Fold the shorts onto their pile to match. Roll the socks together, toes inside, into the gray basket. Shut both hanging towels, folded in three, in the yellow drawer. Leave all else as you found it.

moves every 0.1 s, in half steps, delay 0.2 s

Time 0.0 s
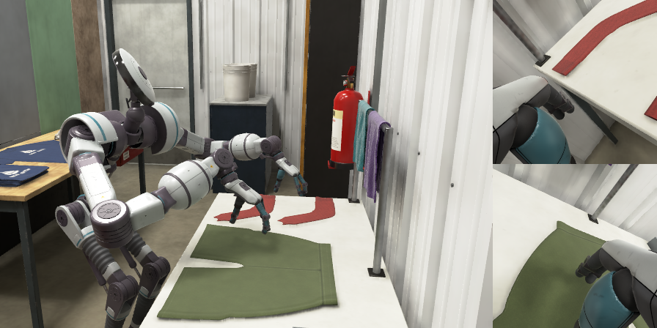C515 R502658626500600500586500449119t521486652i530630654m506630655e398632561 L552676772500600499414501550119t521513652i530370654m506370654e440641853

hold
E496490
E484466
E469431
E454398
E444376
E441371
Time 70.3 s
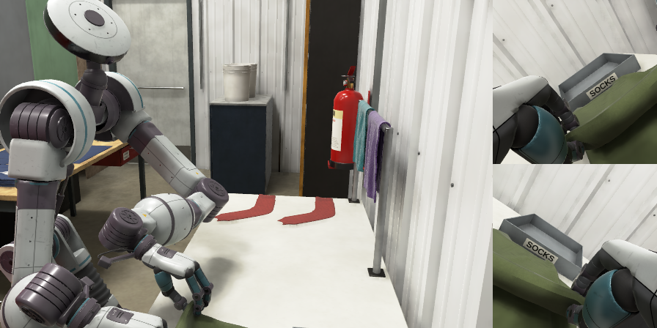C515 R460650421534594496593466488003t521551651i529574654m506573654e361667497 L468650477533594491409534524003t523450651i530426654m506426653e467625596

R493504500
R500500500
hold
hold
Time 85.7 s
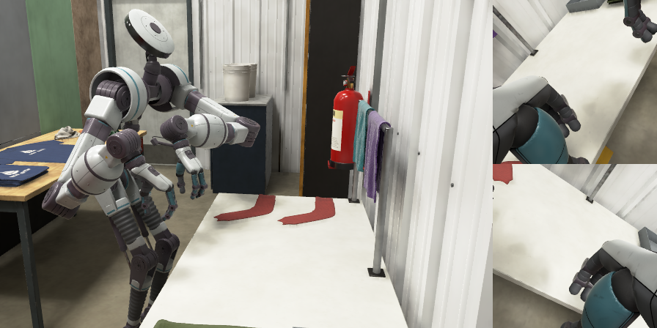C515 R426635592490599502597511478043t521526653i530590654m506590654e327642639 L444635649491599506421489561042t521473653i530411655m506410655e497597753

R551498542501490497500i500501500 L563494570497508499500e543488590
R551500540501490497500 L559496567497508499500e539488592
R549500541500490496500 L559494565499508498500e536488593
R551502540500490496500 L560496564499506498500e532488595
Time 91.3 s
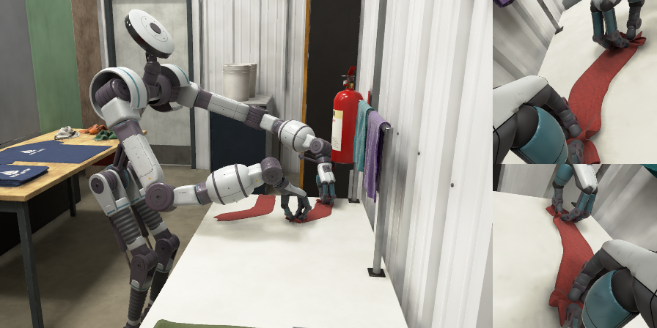C515 R549672677502600501590497543002t524555646i530573650m506582651e417647663 L589671726501600497478503597004t524448646i530426651m506420651e511593835

R503502503t500505499m500496500 L500502496t500493499i500509499
R505502502t500504500i500493499m500497501 L502502495t500494499m500503501
R505502502t500502500i500495500 L501504493
R505502502t500503500i500494500m500497501 L502504495t500494499m500503501
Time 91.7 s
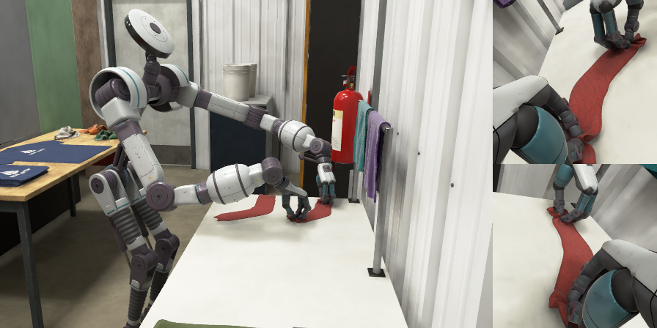C515 R549671677503600501590497543000t523556647i530571651m506575651e417647664 L589670725501600496478504597001t523448648i530427652m506425651e511593834

R505502502 L502504495t500495499i499507498
R507504501t501505499i500495499m500497500 L502506495t500492498i499509498m500503500
R507504501m500497500 L502506495t501488496i499512496m500504499
R507504501t501509497i500493497m500497499 L502506495t502484494i500515495m500505498
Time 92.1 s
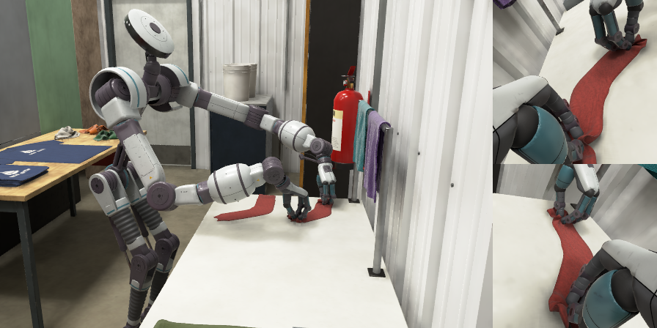C515 R550671678503600501590497543000t522554649i530568652m506572652e418646664 L589670724501600496478504597000t523448649i530428653m506428652e511593833

R505504502t502513495i499490496m500496498 L501506493t502481492i500517494m500506498
R507504501t502516493i499487495m500495498 L501506493t502479492i500518493m501506498
R507504501t503519492i499486494m500494498e504494494 L501506493t502478491i499519493m501506498
R507504501t503520491i500485494e504492488 Lt502477490i499520492m500506498
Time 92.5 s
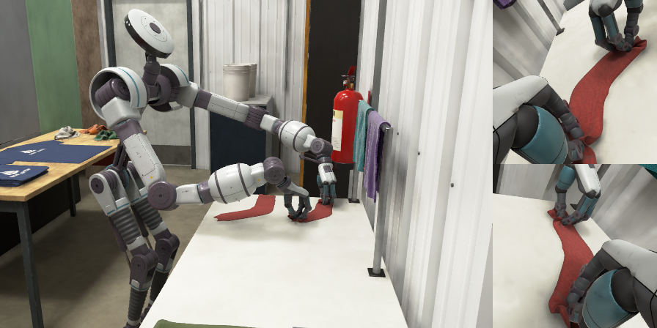C515 R551671678503600502590497543000t522555649i529568652m506569652e419646664 L589670723501600496478504597000t523448650i530429654m506432652e511593832

Rt504520491i500484493m500495498e502494488 L500508496t502477490m500506498
Rt504520491i500483493 Lt503476489i500522491m500506497
Rm501495498
hold
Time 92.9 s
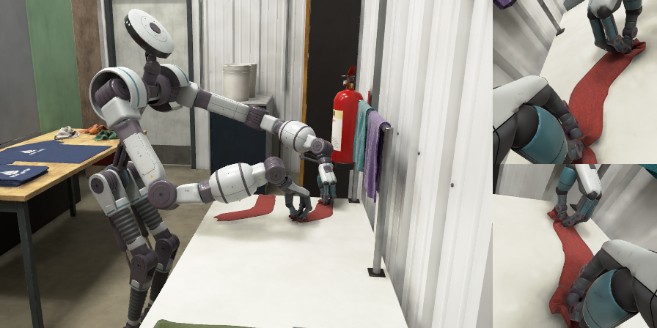C515 R552671679503600501590497543000t521557649i530568653m506567651e419645663 L589670722501600496478504597000t522448650i528428654m506433652e512593832

Rt504520491i499482493
hold
Rm500495498 Lm501506498
R500498500t504521490 L502500499
R500484500i498482492 L500488500t503475489
R500472500 L500474500
R498464501t504521490i499481492m500496499 L498466501i501523491m500506497
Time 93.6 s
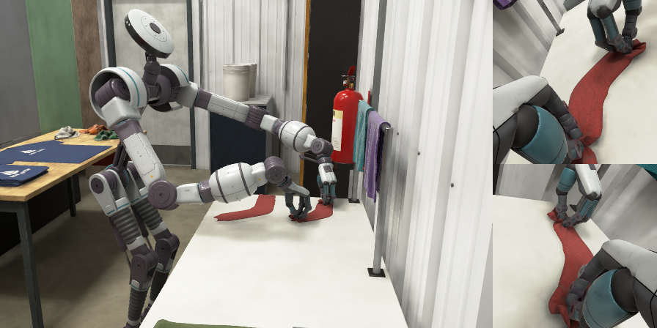C515 R552670679503600502590497543000t522557649i531568654m506564651e419645663 L589670722501600496478504597000t522448650i528428654m506434652e512593831

R496468502 L496466500
R494474500 L494474500t504475489
R491480499t504522490i500480491 L492482501m500506497
R487484501i499480491 L486488502t504474488
